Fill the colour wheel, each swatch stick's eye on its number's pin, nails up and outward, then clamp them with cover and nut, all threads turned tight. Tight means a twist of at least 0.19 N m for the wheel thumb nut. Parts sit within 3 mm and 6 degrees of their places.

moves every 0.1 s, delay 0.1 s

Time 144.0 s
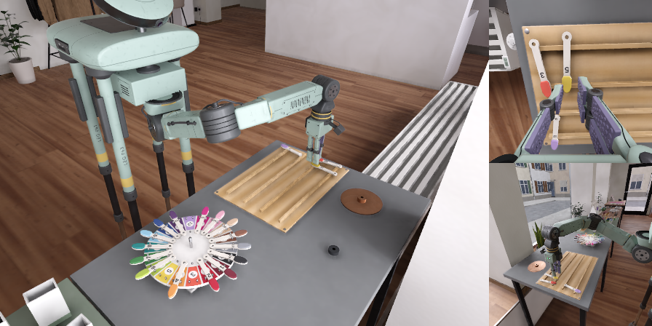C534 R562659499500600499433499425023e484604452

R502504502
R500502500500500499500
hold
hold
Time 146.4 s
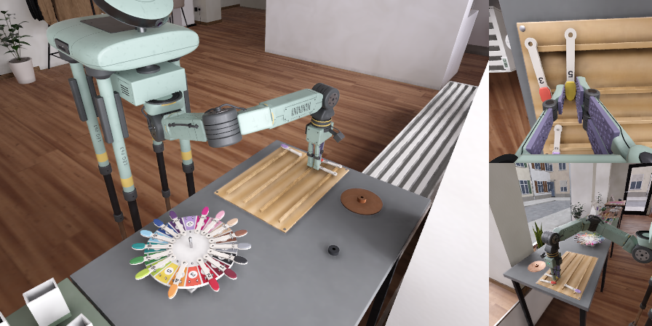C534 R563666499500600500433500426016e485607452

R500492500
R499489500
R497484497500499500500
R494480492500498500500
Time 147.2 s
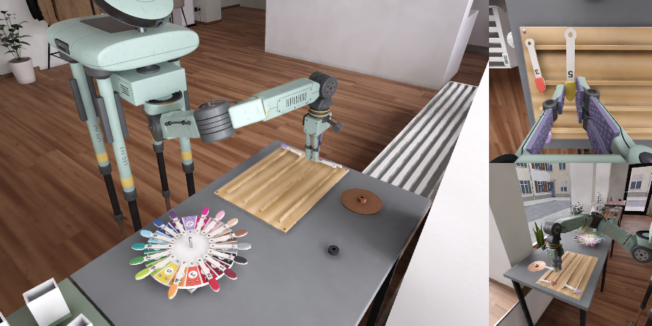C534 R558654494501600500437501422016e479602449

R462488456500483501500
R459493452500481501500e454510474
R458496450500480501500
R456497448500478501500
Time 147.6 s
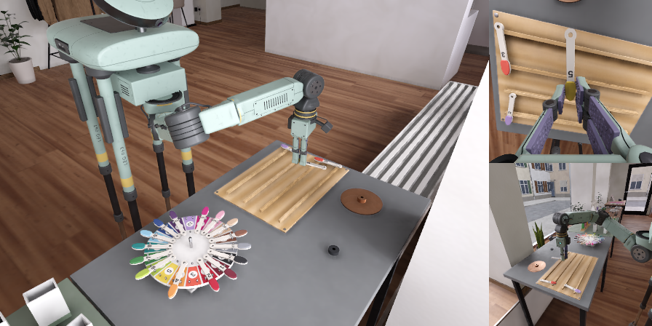C534 R543648477501600500455501411016e461602440

R455497447499478501500
R456497449499478500500
R456496448500478501500e448504494
R456497449500478501500e450501498
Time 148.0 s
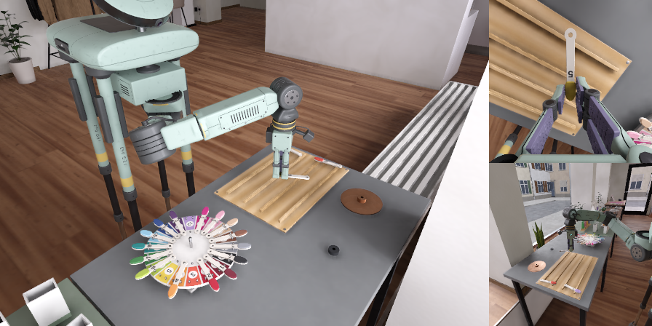C534 R523646453501600500489500401016e435608432

R456496449500479501500e452501501
R456496448499478500500e453498505
R456497448500478501500e458500506
R455496448500478501500e461496509
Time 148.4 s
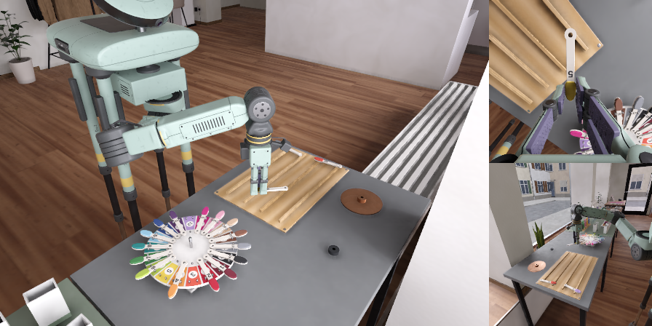C534 R507645435501600500515500401016e420608432

R456496449500478500500e466498509
R456496448499478500500e471500508
R457497449499478500500e475496509
R456497448499478501500e479498508
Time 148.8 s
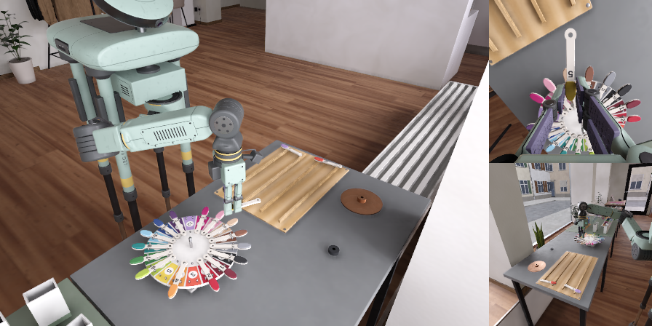C534 R489643414501600501544501410016e405608436

R456496448499478500500e484503505
R457497449500478500500e489500505
R458498450499479501500e493494505
R460500453499481501500e498497502
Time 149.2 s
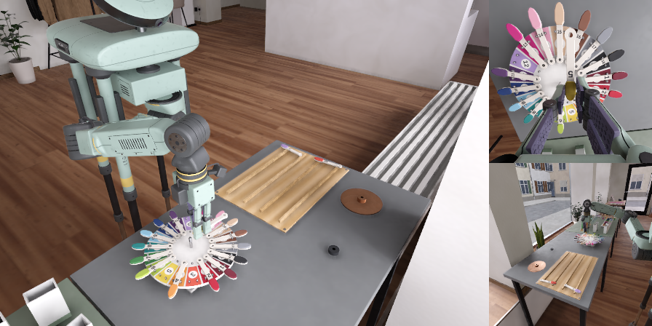C534 R471642392501600501569500428016e398608438

R464506458499483500500
R470514464499487500500
R477521472499491501500
R484523480499495501500
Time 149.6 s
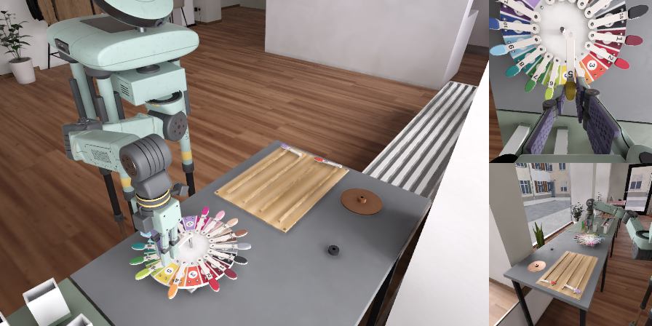C534 R456644374500600501584500446016e397609438

R491522486
R494517491500499500500
R498511496
R499506499
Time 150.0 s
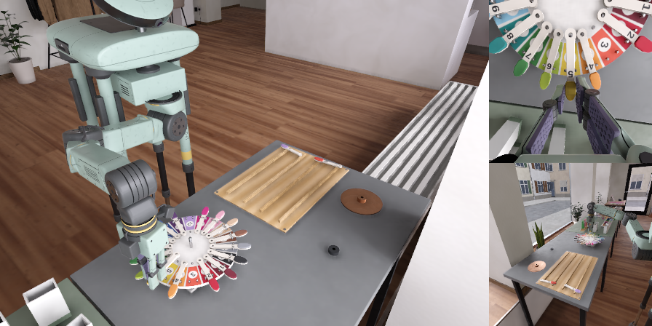C534 R450653368500600500587500450016e397614437

hold
hold
R501500500
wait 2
R500501500
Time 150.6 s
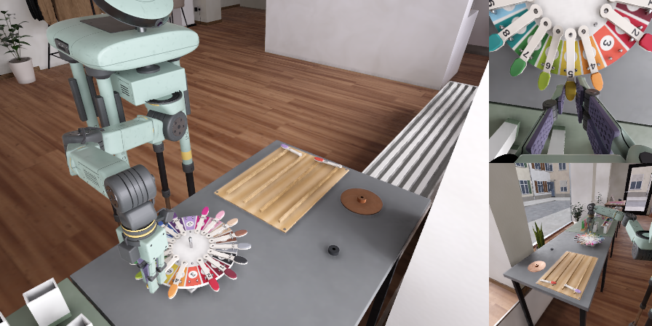C534 R450654368500600500587500450016e397615437

R501502501
R501504501499500500500
R501506501
R501506501
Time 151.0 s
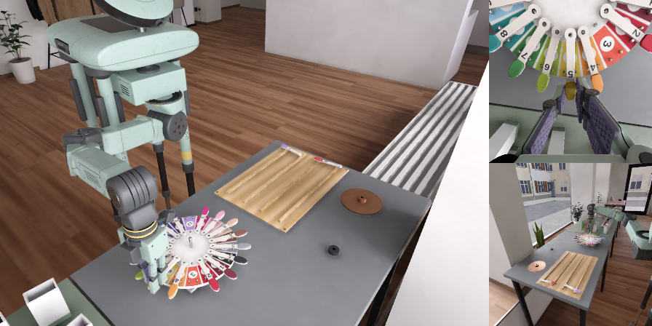C534 R451655368500600500587500450016e396615437

R500506501
R500505501
R500504500500500500510
R500502500500500500507
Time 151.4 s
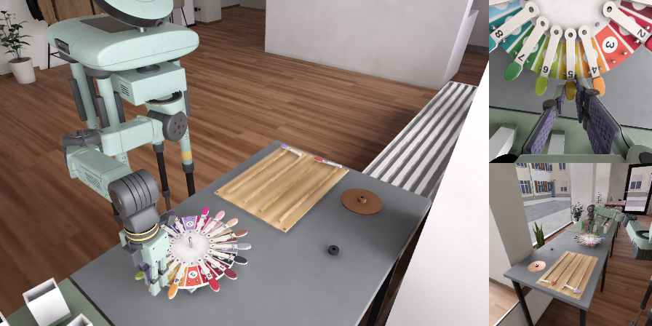C534 R451658368500600500587500450016e395616437

hold
hold
R500500500
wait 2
R500498500
R500496500
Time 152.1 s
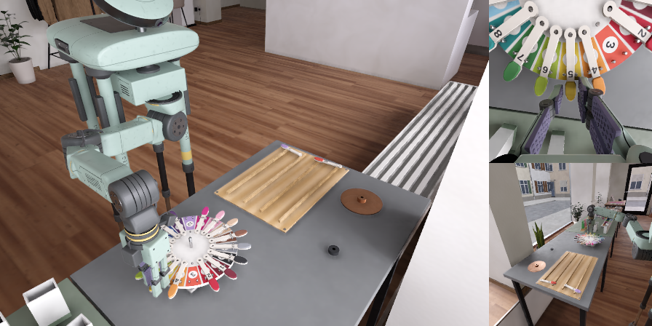C534 R451658368500600500587500450023e395616437

R500492500
R501489501
R503485505500499500500
R506481511
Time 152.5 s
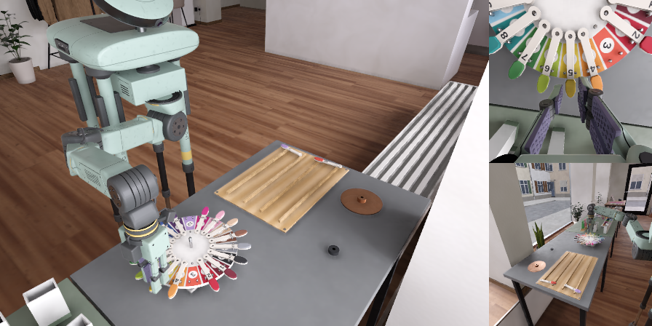C534 R451654369500600500587500450023e396614437

R511479521500497500500
R517481531500495500500
R522486541500492500500
R526492548501490500500
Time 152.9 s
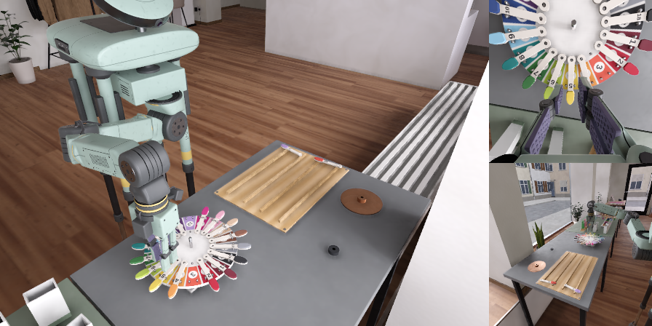C534 R458646381500600499590500457023e393610440

R529498555501488500500
R532502559501486500500
R533503561501486500500
R534504562501485500500
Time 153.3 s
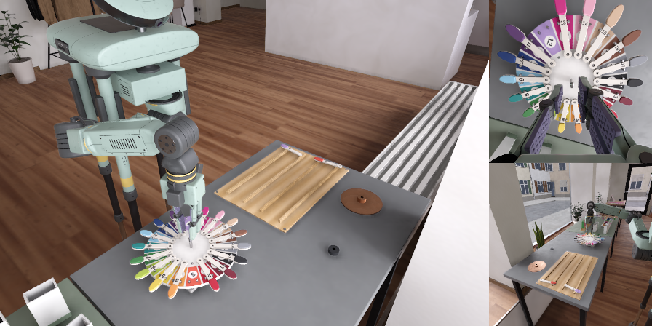C534 R468646401500600499596500471023e391609441

R533504562501485499500
R533504561501486499500
R533504561502486500500
R533504561502485500500
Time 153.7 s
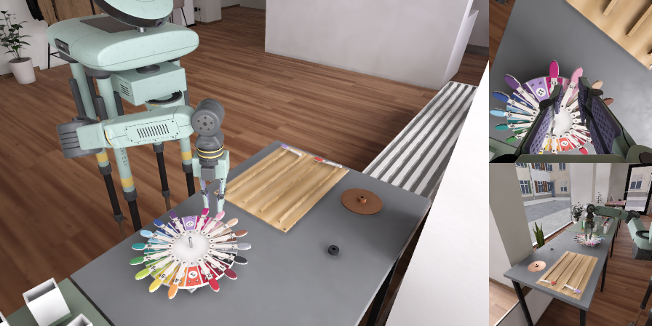C534 R481647426500600499600500491023e394609440

R534504562501485500500e529492491
R534504562501485499500e534490492
R533503561501486499500
R533503561501486500500
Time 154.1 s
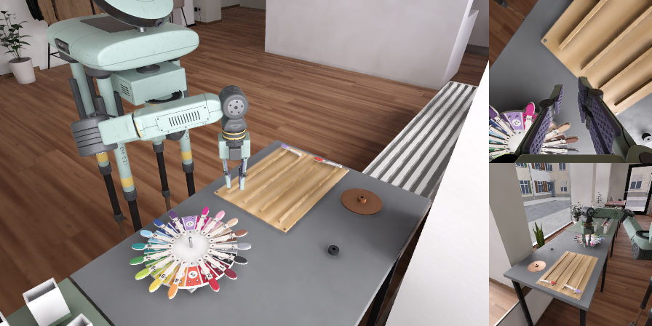C534 R495649451500600499599500512023e405605437

R534503561501485500500
R534504562501485500500
R534504562501485499500e563501497
R533503561501486499500e566506500
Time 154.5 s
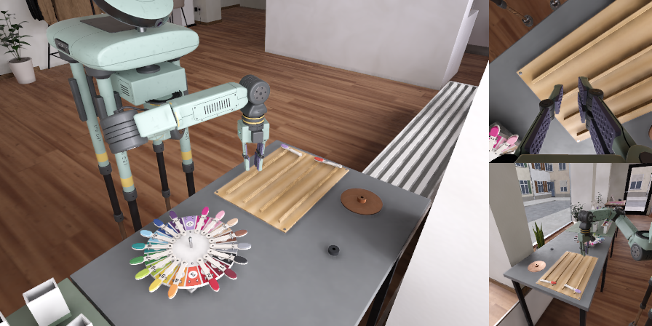C534 R508650476499600499595501532023e426601435

R534504562501485499500
R534504561501486500500
R533503560501486500500e570508517
R533504561501486499500e571511523
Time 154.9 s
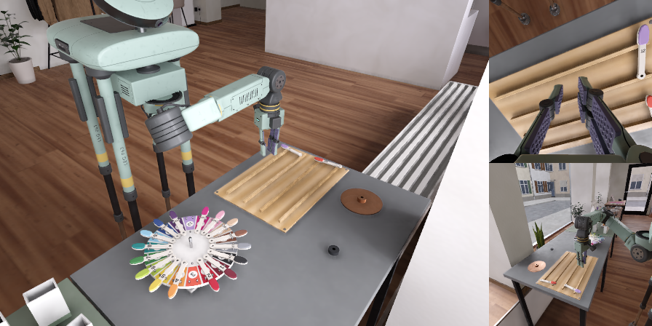C534 R521652501499600499586501550023e453601438

R530507556501487499500
R528508552500489499500
R523511543500492499500
R520514535501495499500
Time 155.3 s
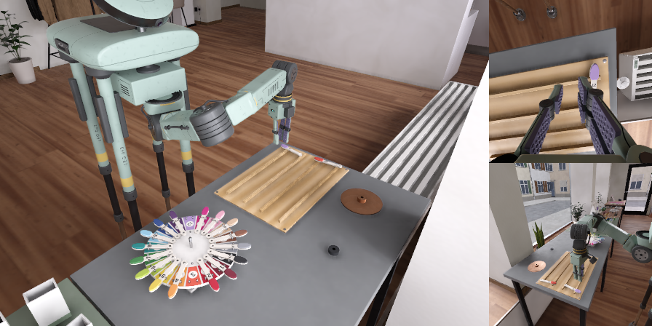C534 R533654523499600499576501565023e479603449

R513514523501497499500
R508512513
R504509506
R502505502
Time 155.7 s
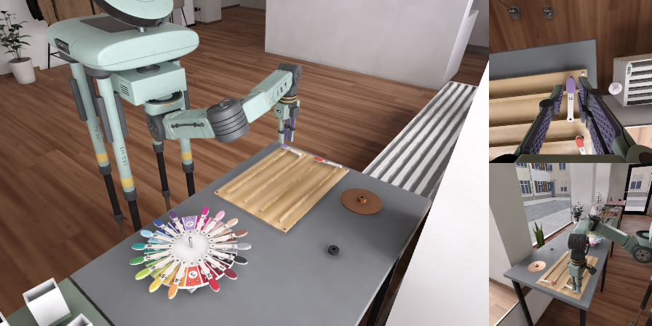C534 R538660532500600500574500568023e489605456

hold
R500501500
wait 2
R499501499
R499503499
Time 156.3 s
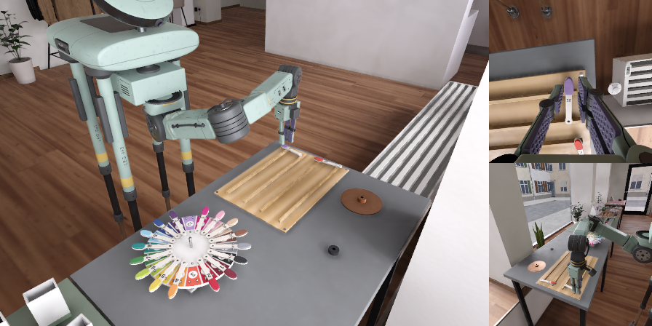C534 R538661532500600500574500568023e490605456

R499506499
R500508499
R500508499
R500507499
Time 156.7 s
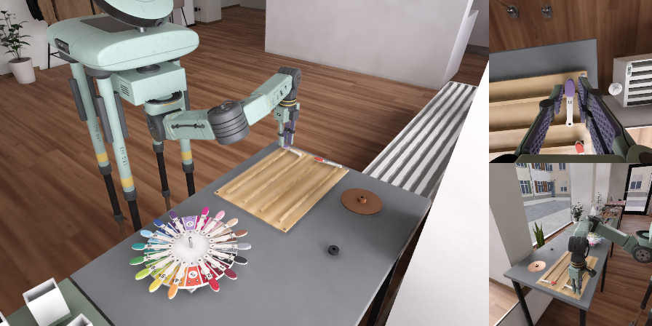C534 R538663532500600500574500568023e490606456

R499506499
R500504500
R500502500
hold
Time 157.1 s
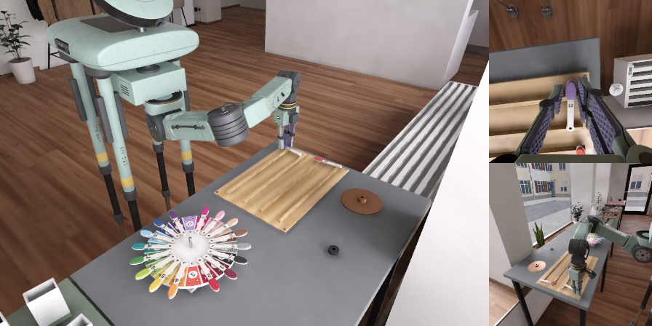C534 R538665532500600500574500568023e490607455

R500500500500500501489
hold
R500500500500500500500
hold
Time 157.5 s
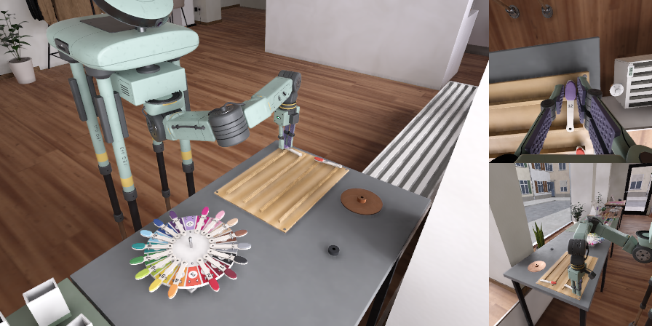C534 R538666532499600500574500568018e490608455

hold
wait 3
R500498500
R500496500
R500493500
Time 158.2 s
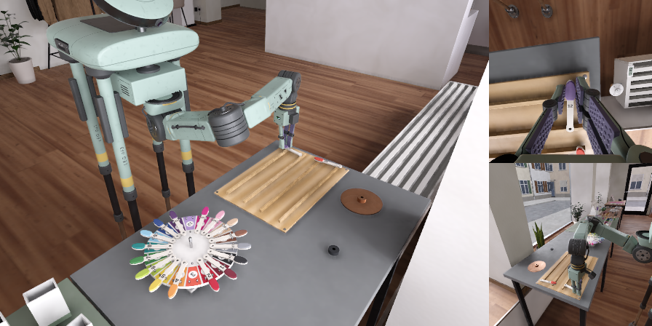C534 R538665532500600500574500568016e490607455

R499490499
R496486495
R492485489500501500500
R485485480500503500500
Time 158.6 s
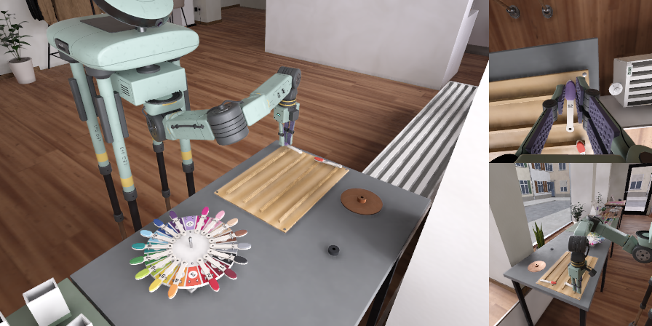C534 R537661531500600500574500568016e488606455

R478486471500504500500
R471489461500505501500
R465491454500507501500
R461494449500508501500
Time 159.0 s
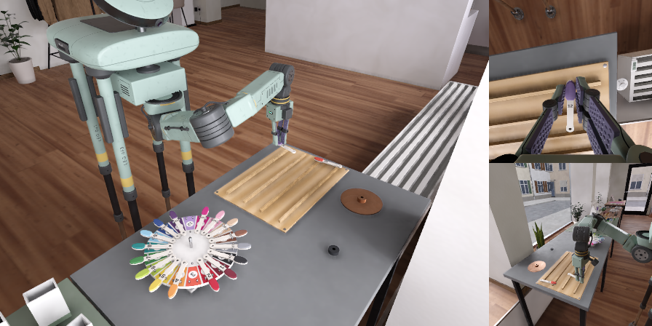C534 R529656520501600500577499564016e477604446

R460495447500509501500
R460496446499509501500
R460496446499510501500
R458496445499510501500
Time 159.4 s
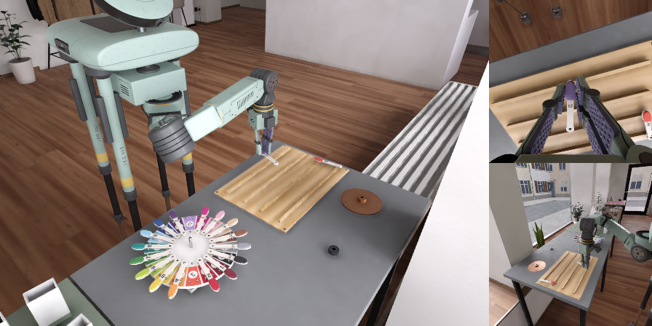C534 R513653499501600501584499554016e451608434

R459495447500509501500e424501497
R460496447500509501500e423497505
R459495445500510501500e421490515
R459496446500509501500e430499517
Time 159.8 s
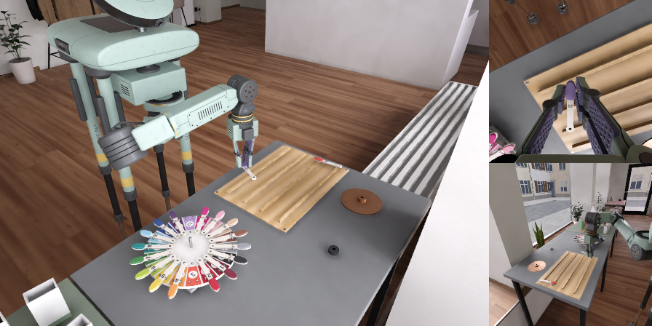C534 R497651477500600500591499542016e420610432

R459495445499509501500e435497522
R459495445499509500500e442499525
R460496447499509501500e451499525
R461498449499509501500e457495527
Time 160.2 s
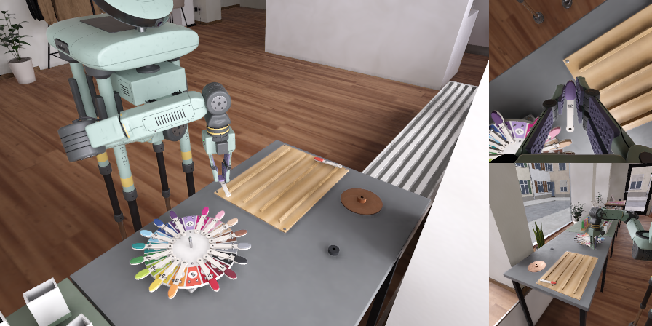C534 R480650455500600501595499530016e393610440

R465501454499507500500e468497523
R471505460499505500500e475504516
R476509467500504500500e484509509
R485510479e490500508
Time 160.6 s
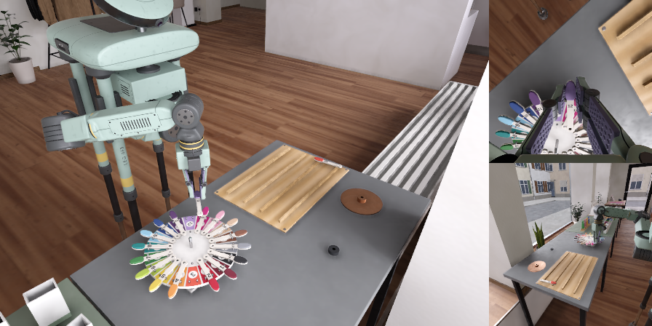C534 R464650434501600500598499520016e377611450

R491509487e493491510
R496507494e496492507
R499505498e499497503
hold
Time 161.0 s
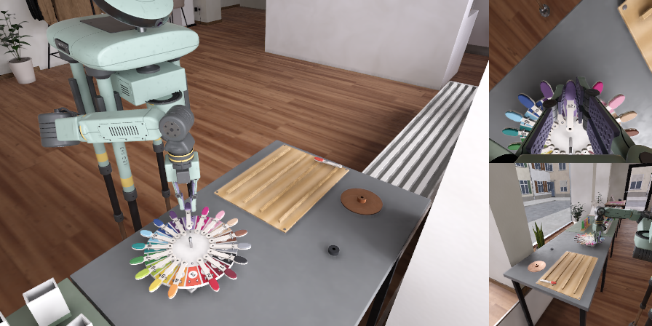C534 R461653429500600500598500518016e375609453

hold
hold
hold
R500501500
R501502500
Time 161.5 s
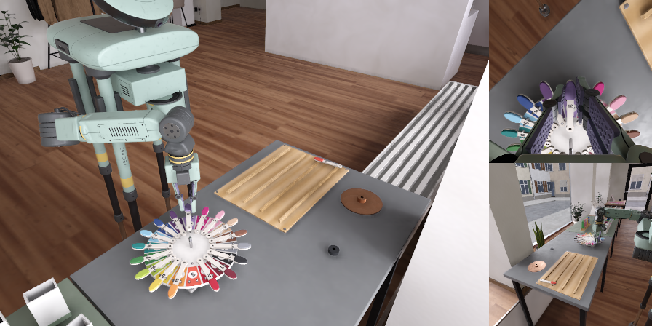C534 R461654429500600500598500518016e375609453

R501504501
R501506501500501500500
R501507501
R501507501
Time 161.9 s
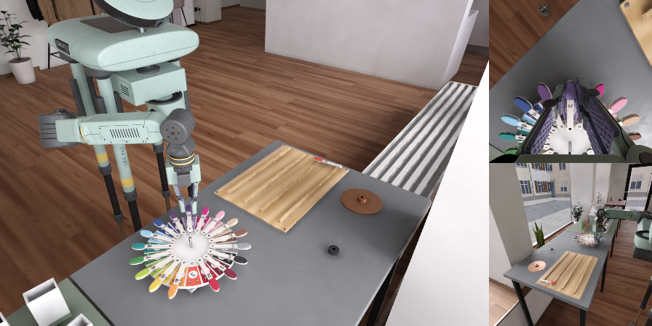C534 R461656429500600500598500518016e375609453

R500505500
R500503500499500500510
R500501500499500500507
hold
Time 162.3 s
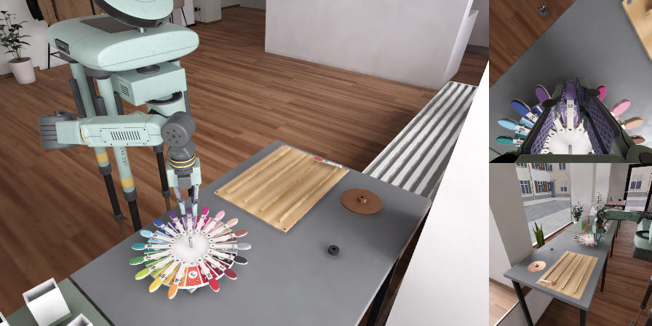C534 R461658429500600500598500517020e375610452

hold
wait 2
R500498500
R500496500
R500493500
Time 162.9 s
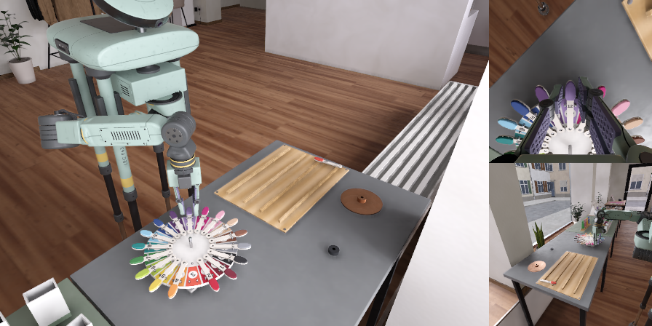C534 R461658429500600499598500517023e375610452

R501490501
R505486504500502500500
R512484509500504500500
R522486516500509500500
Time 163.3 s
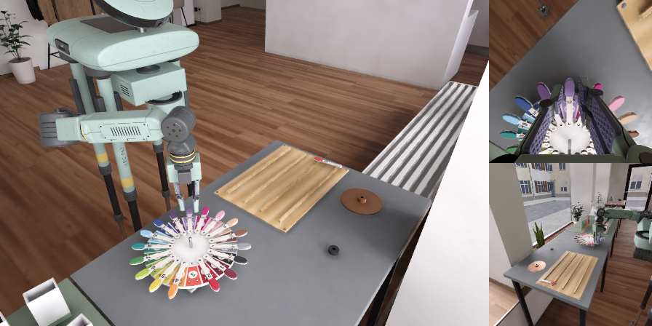C534 R462654430500600499599500517023e375608453

R531489523500515500500
R541494530501523500500e533482485
R548498535501529500500e542492476
R553502539500534500500e551499472
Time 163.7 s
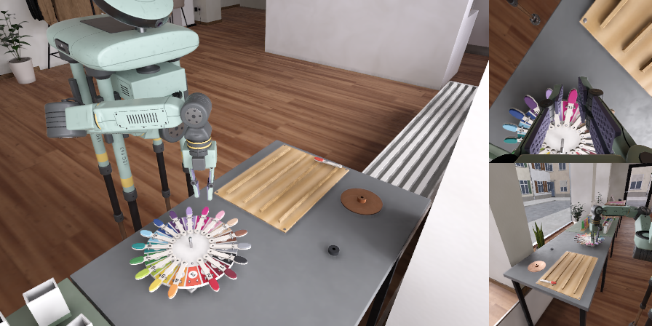C534 R476649441500600500600500491023e390600446

R554503540500537500500e557506471
R554504541500538499500e562507474
R555504540500538499500e565505480
R555505540500538499500e567503487
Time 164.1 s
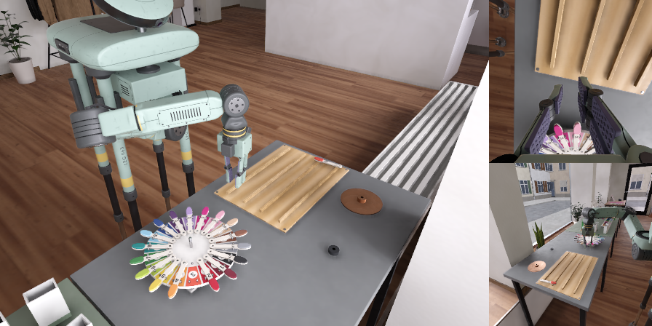C534 R499650457499600500582500443023e415601436

R555505540500539499500e569502493
R556504541500539499500e571504498
R556504541500539499500e571505504
R555505541500538499500e568504510
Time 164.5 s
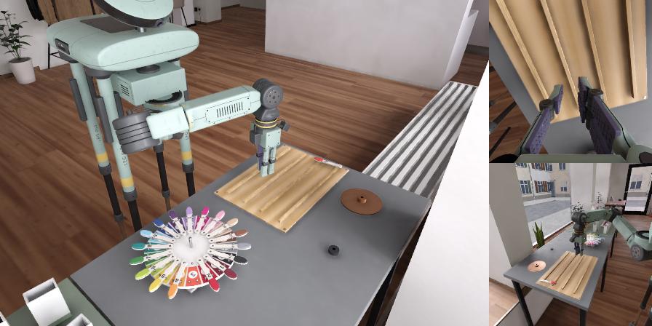C534 R518652472499600499547500412023e437601435

R556505541500539499500e567503516
R557505541500539499500e563499523
R554505539500538499500e559506525
R552505537500535498500e555507528
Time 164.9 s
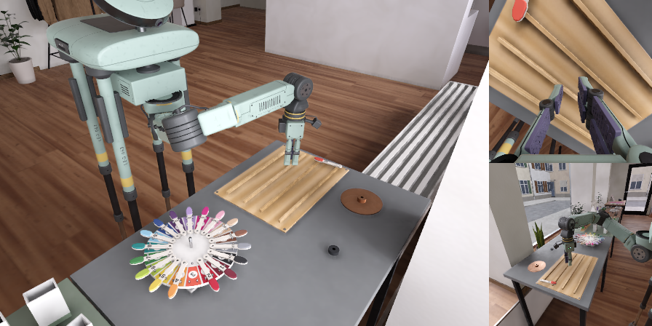C534 R541654489499600500495500400023e465602441

R550507535500531498500e550505530
R542510528500522499500
R534511523500515499500
R524512516500509499500
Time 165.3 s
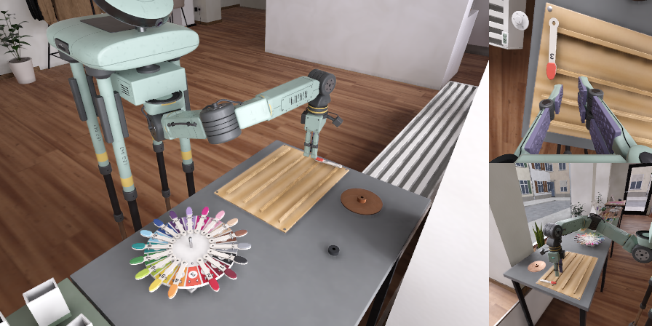C534 R560656504499600500455499411023e486604453

R515510509500505499500
R507507503
R502505501
hold
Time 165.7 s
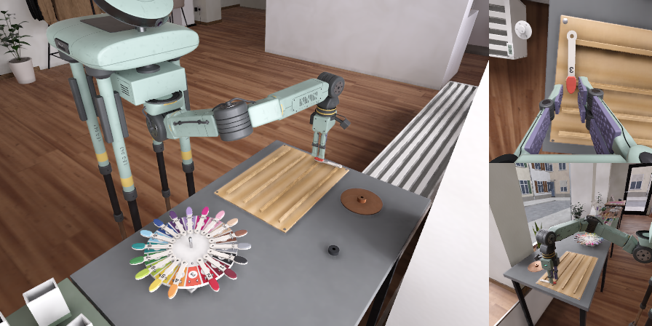C534 R568660509499600500447500415023e493606459

R500501499
hold
hold
R500502500
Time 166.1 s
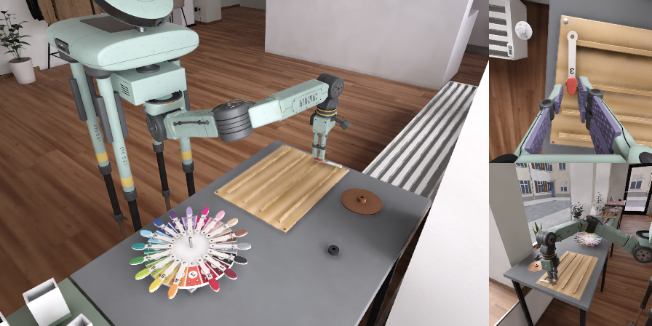C534 R568661508500600500447500415023e493606459

R499503499
R499506499
R499508499
R499509500
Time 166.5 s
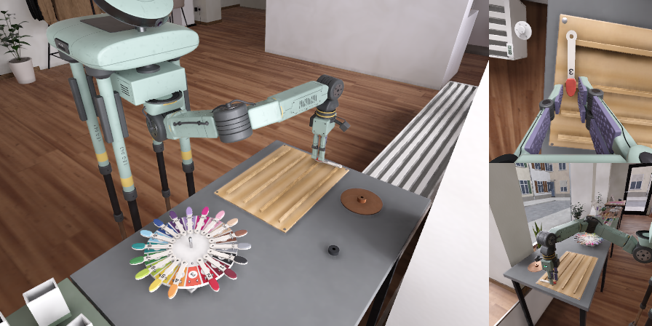C534 R567663508500600500447500415023e492607458

R499508499
R500505499500501499500
R500503500
hold
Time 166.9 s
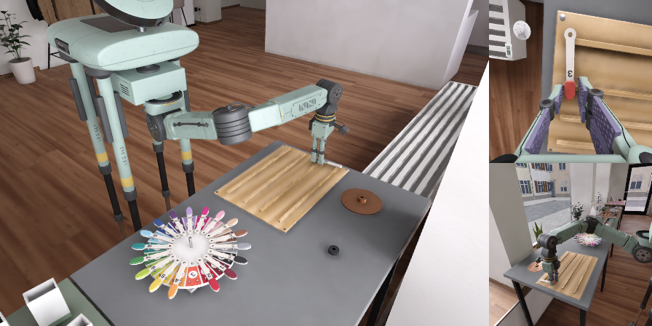C534 R567665508500600500446500416023e492608457

hold
R500500500500499500489
hold
R500500500500500500500
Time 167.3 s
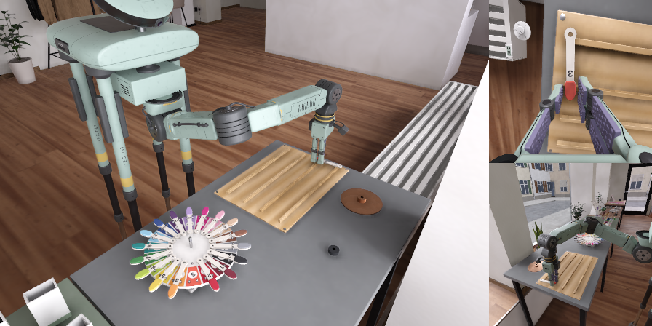C534 R567666508500600500447500415021e492608457

hold
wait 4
R500499500
R500497500
R500493500
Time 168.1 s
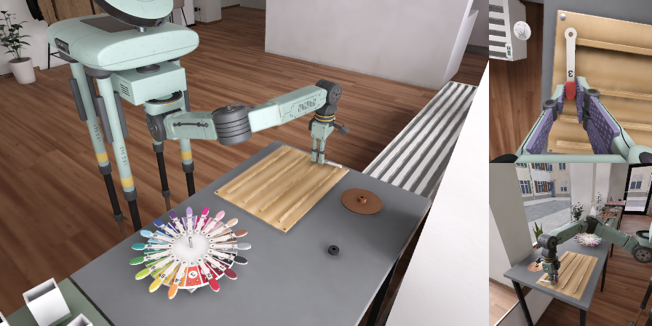C534 R567666508500600500447500415016e492608457

R499489499
R497486494500499500500
R493485488500497500500
R486485478500493501500
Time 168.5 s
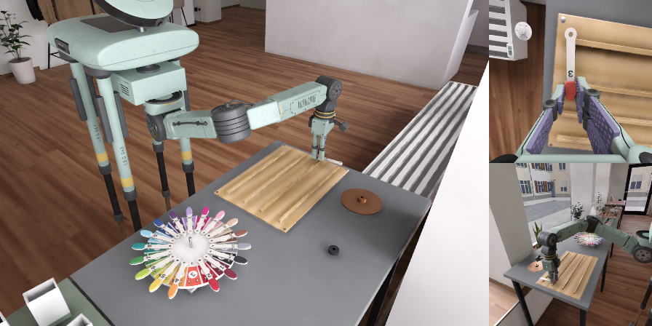C534 R567662507501600500447500415016e491606457

R479487469500489501500
R472489458500483500500
R467492450500479500500
R464495445500475501500
